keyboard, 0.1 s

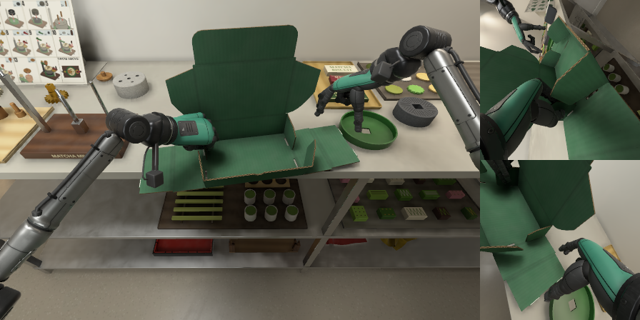R 251 365 474, 4 100 -8, -66 9 75, 95, tips 15 -8 124, 24 102 126, 6 102 125, -10 40 66, -22 39 60. L -91 421 426, 1 87 50, -96 14 -23, 0, tips 11 -39 123, 20 -50 126, 6 -51 124, -10 -43 56, -22 -41 51. Base. Head 0 41. Camera 1304, 0 74 67, 100 0 0

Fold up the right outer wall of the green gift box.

R> d1 f16 w5 e3 x1
